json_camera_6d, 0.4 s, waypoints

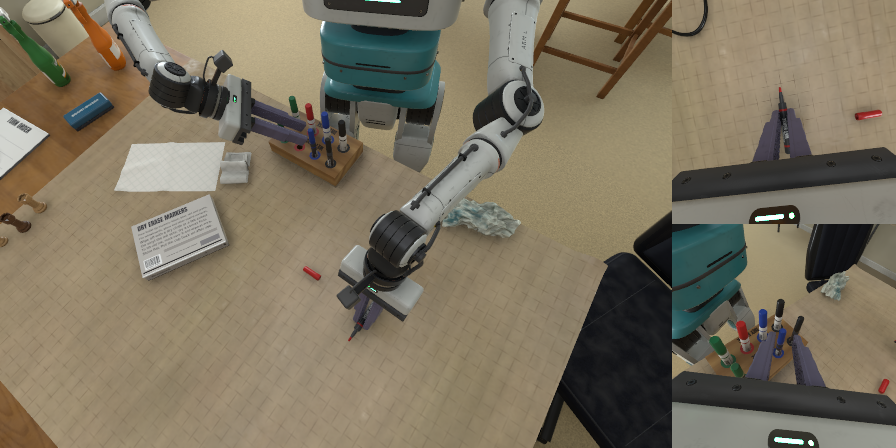R -78 -198 758, 82 18 54, 11 89 -45, 29. L 54 181 676, -11 63 77, -80 -52 31, 12. Camera 1598, -7 -43 -90
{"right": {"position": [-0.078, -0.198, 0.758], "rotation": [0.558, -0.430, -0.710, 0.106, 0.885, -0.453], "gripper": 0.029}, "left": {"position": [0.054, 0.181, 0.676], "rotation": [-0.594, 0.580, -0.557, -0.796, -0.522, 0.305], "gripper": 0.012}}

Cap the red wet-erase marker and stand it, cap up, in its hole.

{"right": {"position": [-0.084, -0.156, 0.735], "rotation": [0.532, -0.752, -0.388, 0.332, 0.607, -0.722], "gripper": 0.029}, "left": {"position": [0.041, 0.138, 0.668], "rotation": [-0.784, 0.150, -0.602, -0.493, -0.739, 0.458], "gripper": 0.000}}
